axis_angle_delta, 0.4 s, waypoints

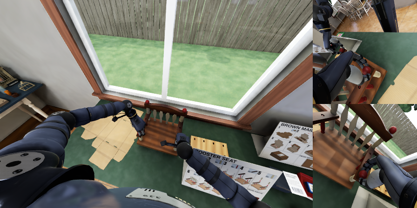R 412 -51 176, 0 1 -100, 100 0 0, 23, tips 16 27 124, 23 65 125, 7 66 125, -10 42 59, -22 41 54. L 422 222 177, 1 -1 -100, 54 84 0, 23, tips 15 -28 124, 24 -66 125, 6 -66 124, -10 -43 56, -22 -42 51. Base. Head 14 49. Camera 126 20 877, 63 16 -76, 25 -97 0

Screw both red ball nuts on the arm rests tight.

right position: -0.1 0.0 0.1; rotation: -0.01 -0.01 -1.00 26.6; gripper: 0.9; thumb: 0.0 0.2 -0.1; index: 0.0 -0.2 -0.1; middle: 0.0 -0.1 0.0; ring: 0.0 0.1 -0.2; little: 0.0 0.1 -0.1
left position: -0.2 -0.1 0.0; rotation: 0.02 0.01 -1.00 25.8; gripper: 0.9; thumb: 0.0 -0.4 0.0; index: 0.0 0.2 0.0; middle: 0.1 0.2 -0.1; ring: 0.0 0.0 0.0; little: 0.0 0.0 0.0
base: 0.0 0.0 0.0
head: 0.1 0.0
